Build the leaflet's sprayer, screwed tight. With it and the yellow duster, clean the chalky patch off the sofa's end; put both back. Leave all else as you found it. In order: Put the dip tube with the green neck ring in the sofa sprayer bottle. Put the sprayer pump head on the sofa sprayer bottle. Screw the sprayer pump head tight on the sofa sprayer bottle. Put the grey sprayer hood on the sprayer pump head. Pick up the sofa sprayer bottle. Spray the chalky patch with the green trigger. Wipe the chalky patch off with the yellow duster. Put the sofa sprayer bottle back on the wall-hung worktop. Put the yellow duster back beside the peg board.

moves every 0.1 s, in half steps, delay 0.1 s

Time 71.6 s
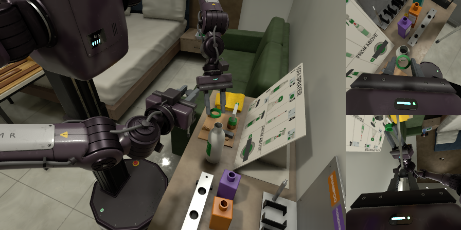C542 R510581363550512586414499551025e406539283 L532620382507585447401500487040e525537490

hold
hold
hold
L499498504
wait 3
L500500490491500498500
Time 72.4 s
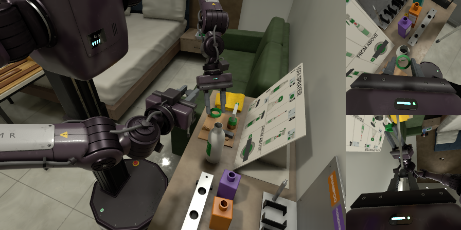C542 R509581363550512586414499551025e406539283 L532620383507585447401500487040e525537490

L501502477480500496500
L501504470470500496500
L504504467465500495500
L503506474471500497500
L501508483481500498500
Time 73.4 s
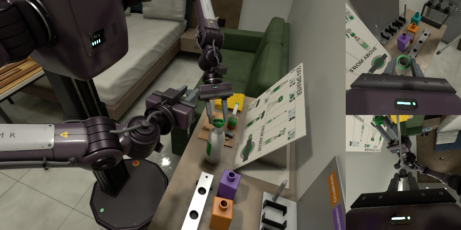C542 R510581363550512586414499551025e406539283 L534623373510567426401501487040e523546494

L500502497516500503500
L500500500522500502500
L497502500522500502500
L497502500519500502500e516480459
L499504502517500501500
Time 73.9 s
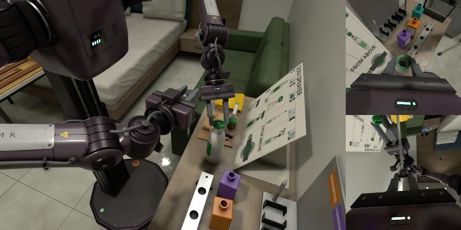C542 R510581363550512586414499551025e406539283 L534624372508577436401501487040e526543487

L499504502517500501500
L497504503514500501500
L497504503509500502500
L497504503
L499502504
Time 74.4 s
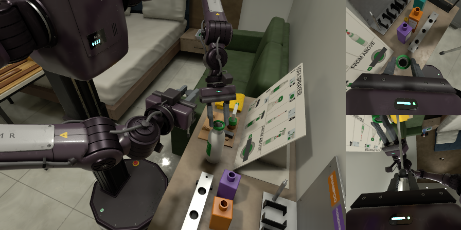C542 R509581363550512586414499551025e405539283 L534625372507585447401500488040e529539479

hold
hold
hold
hold
L497510503
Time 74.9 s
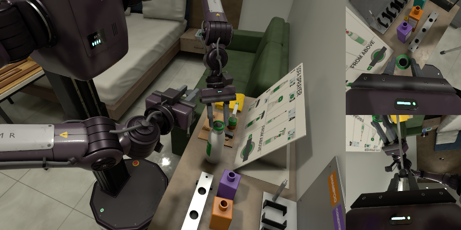C542 R509581363550512586414499551025e405539283 L534626372507585447401500488040e529540479

L497520503
L499522502
L499516502500500500513
L499508502
L499502502
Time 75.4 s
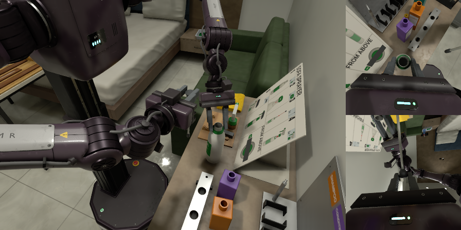C542 R510581363550512586414499551025e405539283 L534630372507585448401500488040e529542478

hold
hold
hold
L497494503
L497480503
L498462506
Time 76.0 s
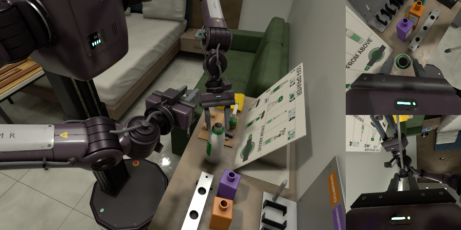C542 R509581363550512586414499551025e405539283 L534630372507585448401500488053e529542478

L498444509
L500438513500494500481
L508446522501478506500
L517464532503460513500
L527482540503440518500e495490512
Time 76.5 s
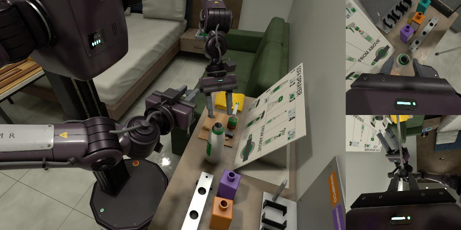C542 R509581363550511586414499551025e405539283 L535616376510585449403497476053e528536483

L533496548502424523500e498494509
L533502551504418524500
R500498503 L535502552504418524500
R512496507 L533506554504418524500
R527494514 L532508552504416524500
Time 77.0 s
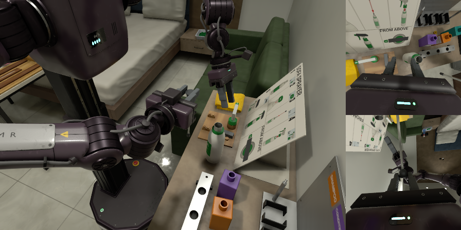C542 R511581364550511586414499551025e407538283 L545616390524591466452480414034e526536487

R543492523498500499500 L532514552504416524500
R554490526 L531518554504418524500e506502484
R555488527501500498500e569498508 L528522554502418525500e507500485
R554488529 L528522551504418524500
R554488529 L526528553504418524500
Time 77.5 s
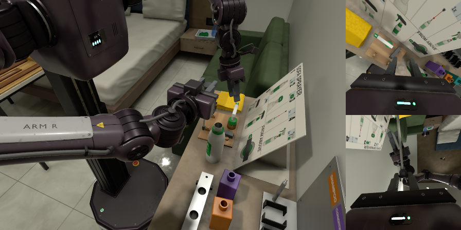C542 R525579370550511586413500550025e423538284 L554621404520597487532481407034e527537484

R552488525 L525532552504418524500
R540490520500502497500 L523532550504418524500e508500481
R527492514 L523530548504422524500e508488478
R511496506 L519522537503436518500e507486479
L510514526503456513500e506486484
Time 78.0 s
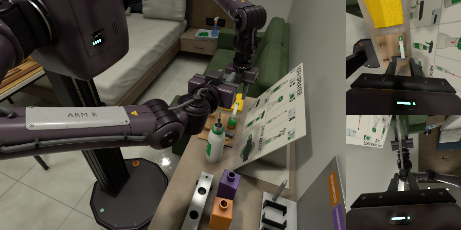C542 R535577375551510586414501551025e433539287 L561630417503600499588497453034e528537481

L503506513501478506500e503492487
Le502498491
hold
R499498502
hold
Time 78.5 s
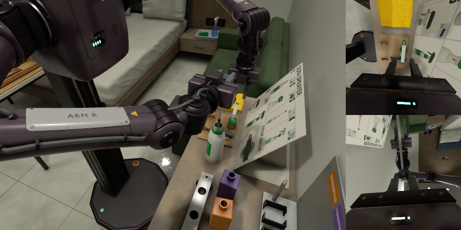C542 R535577375551510586414501551025e433539287 L562631419500600500592500462034e529535480

hold
L497498500
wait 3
L497498500
hold
L496498499
hold
L497498500
hold
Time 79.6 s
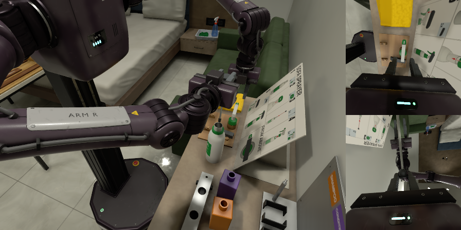C542 R535577375551510586414501551025e433539287 L562630418500600500592500461034e529535480

R497502500502500501500 L497506497
R497510497 L495520493
R497522497 L490534490
R497532500 L489546485
R497542500 L490550484
R497556500 L492546488
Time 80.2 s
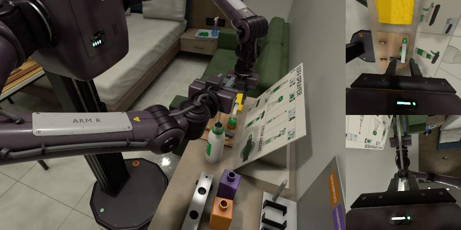C542 R535582375551510586414500551025e434543288 L560639415500600500592500461034e530540476

R497572500 L494540495
R496582502e527538517 L496536499
R497586500 L497528500
R497586503 L499518502
R496586502 L499510502500500500466
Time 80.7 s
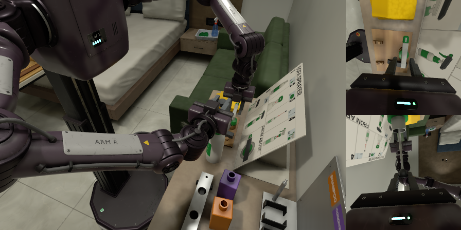C542 R535604375550510586414500551025e440554292 L560649414500600500592500461034e530545473

R497578500 L497504500
R497564500
R497542500
R497526500
R497516500
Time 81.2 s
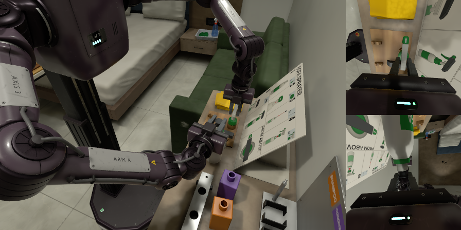C542 R535621375551510586414500551025e442563296 L560650414500600500592500461013e530545472

R497510500
hold
hold
hold
hold
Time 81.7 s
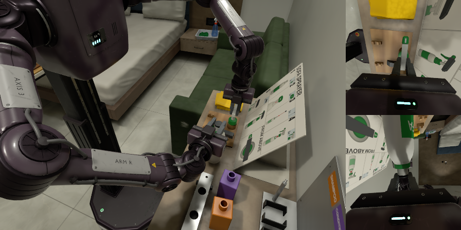C542 R535623375551509586414500551025e442564297 L560650414500600500592500461013e530545472

hold
R497504500499500502525
hold
hold
hold
hold
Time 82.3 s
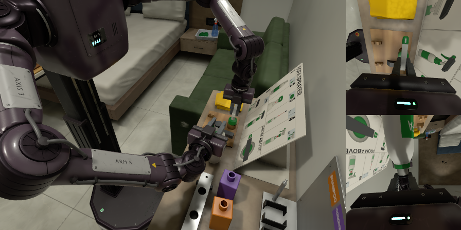C542 R535623375551509586414500551032e442564297 L560650414500600500592500461013e530545472

hold
hold
hold
R491504492 L499492502
R482502478 L499482502
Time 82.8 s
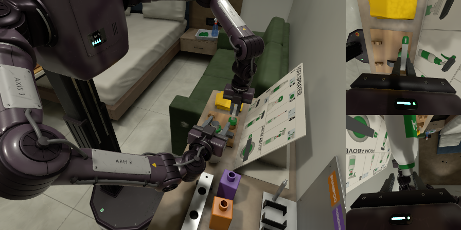C542 R535622374551509586414500551050e442564296 L560650414500600500592500461013e530545473

R474500468502504507500 L497470500
R470498467510510516500 L496460499500502500500
R470498483523520529500 L494450492498514499500
R475498508537532546500e461518491 L488444483497532497500
R480502527547540557500 L484440476495548496500e501462498
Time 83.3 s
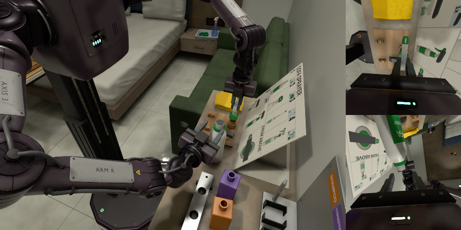C542 R529622369559508581422478559050e434564293 L559640413501600499589499454013e530541475

R480504533550542562500 L483438470494556495500
R480504533551544563500 L483438468494560495500
R482506532553544562500 L480440468494562495500
R480510530554544560500 L480440468494562495500
R480512527555544556500e487532515 L481442466494562495500
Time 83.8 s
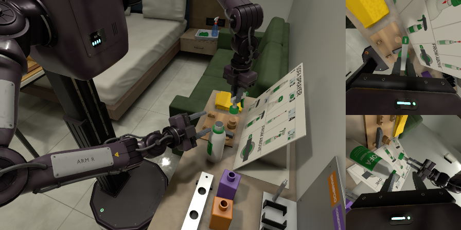C542 R524624378582518554486414549050e422573293 L554622404503600492546491412013e529530476

R484512523557544550536e493534521 L480448465495562496500
R489514520561544543500e493544528 L477456462498562496500
R491518514564546535500e491554536 L477466462501562496500
R494518508568548528500e490560544 L475474461503562497500
R499520502570552519500e488564555 L473480460505562497500
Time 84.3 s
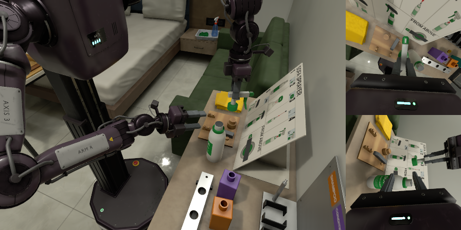C542 R521629383591527530532406487064e419586301 L549611393501599489488490401013e529522470

R502524494568556512500e488570568 L472488459508560496500
R505526491569558508500e487570578 L473492457509560495500
R503526490570560503500e487566588 L473494457509562495500
R505528488570560503500e489560595 L475492464508554496500
R503530490570560503500e491552599 L480494473505540497500
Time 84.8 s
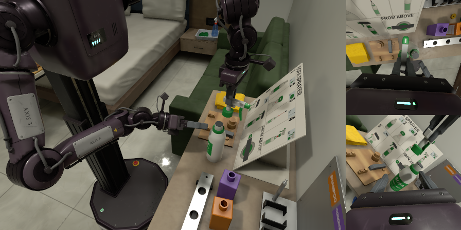C542 R523637380597526495511442419086e415604323 L542609382501600498437499423013e528517453

R502530488570560503500e495542600 L487496484503524497500
R500532490570560503500e499532598
R501530493561554504500 L499498502500502500500
R500522497544540503500
R497512497527524502500
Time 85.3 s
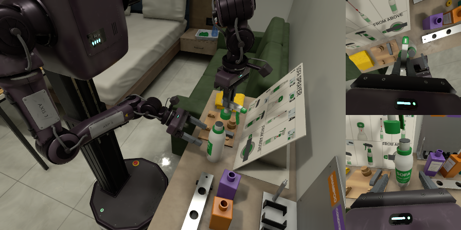C542 R523644378586539468468493405086e414611343 L541609380501600499428500430013e528516450

R497504497
hold
hold
hold
hold
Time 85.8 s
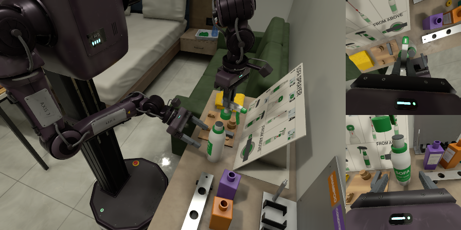C542 R523646378584543465462500408086e414612348 L541609380501600499428500430013e528516450

hold
hold
R507502495 L494502498494500508500
R516506493 L492504494484500516500
R526510493 L492506494475500524500
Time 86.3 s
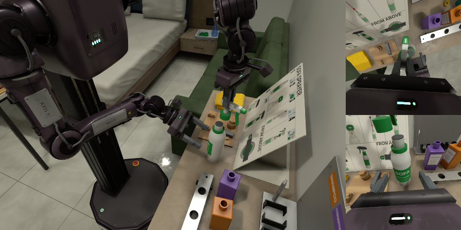C542 R524646377584542465462500408086e414612348 L540609379497600496428495430013e528517451

R532514490 L491506495473500527500
R533516488 L491508498478498523500
R533514488 L493508496484498516500
R531514487 L492508494491500508500
R527514486e526496500 L492506494
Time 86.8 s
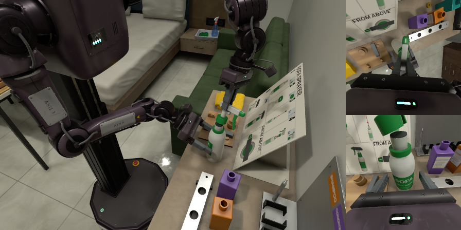C542 R535651374584542465462500408086e420611349 L539612378478595476433468434013e530525463

R522510489e524496499 L489504494
R515508494 L486500491501500498500
R507502495 L486498491508500494500e497482472
L489496491514500486500e496476458
L489496491517500483500
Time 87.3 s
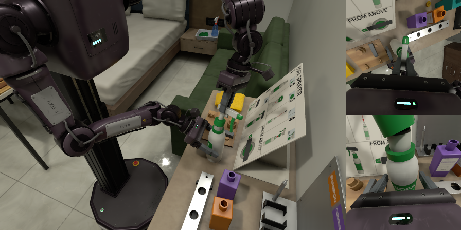C542 R539653372584542465462500408086e423610349 L537613376483597481431475432013e530522458

L489498491517500483500
R497500500 L491500492517500483500
L491502492516500484500
L491502495514500486500
L493502496511500486500
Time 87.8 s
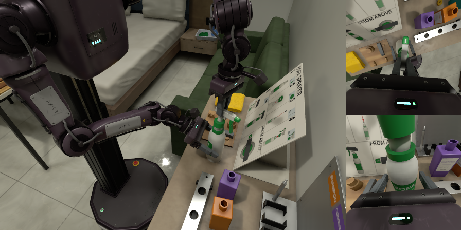C542 R539653372584542465462500408086e423610349 L535613374497600495429494430013e528519448

L496504499
L499508502501500498500
hold
hold
hold
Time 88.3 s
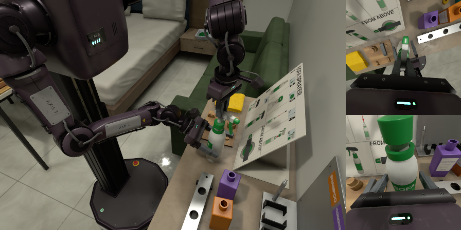C542 R539653372584542466462500408086e423610349 L535614374501600499429500430013e527519444

hold
hold
R497498500500502500460
R497498500500502500460
R499498502500500500460
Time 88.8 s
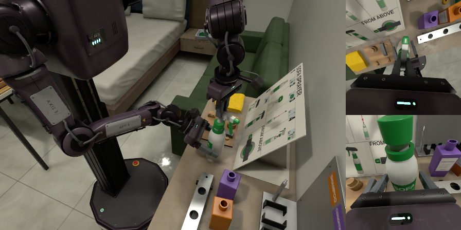C542 R539653372583543465461500408082e423610350 L535614374501600499429500430013e527519444

R497498500500500500460
R498498499500500500460
R499498502500500500490
R497498500500500500490
R497498500500498500490 L497498500500506500500
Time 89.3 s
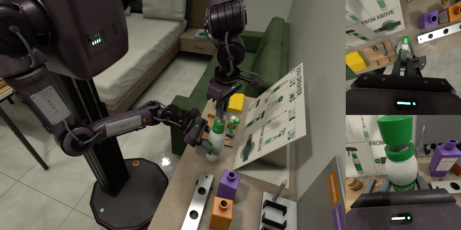C542 R539653372583543465461500408059e423610350 L535614374501600499429500430013e527519444

L497498500500516500500
L497498500500524500500
L496498502500530500500
L496498502500534500500
L497498500500534500500
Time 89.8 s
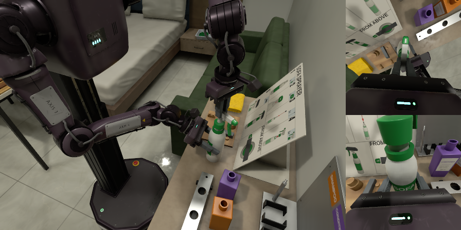C542 R539653372584543465462500408059e423610349 L535614374501600499416500445013e527518443

L497498500500534500500
L497498500500534500500
L497498500500528500500
L497498500500520500540
L497498500500510500540
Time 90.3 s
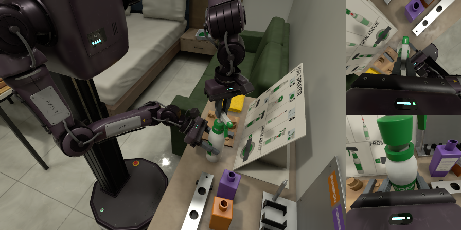C542 R539653372584543465462500408059e423610349 L535614374500600498404500473013e526516443

L497498500500504500540
L497498500500502500540
L499498502501500498540
L499498502501498498539
hold
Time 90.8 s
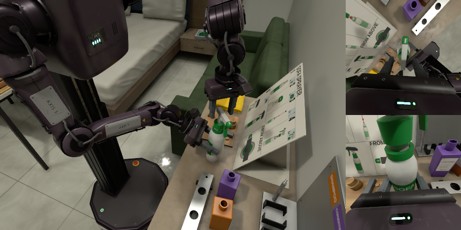C542 R539653372584543465462500408059e423610349 L535614374501600499403500475060e526515443

hold
hold
hold
L496500499
L492500475500494500500
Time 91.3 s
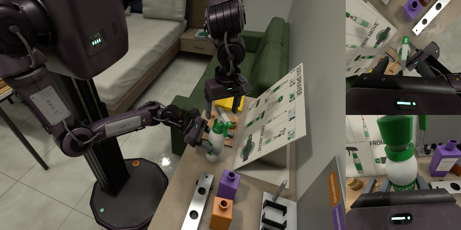C542 R539653372584543465462500408059e423610349 L535614374501600499403500475080e526516443

L487498440502484501500
L472500427503478503500
R498498499501500498500 L451500436502476501500
L437498463500476500500
L430498491498476499500e495502488
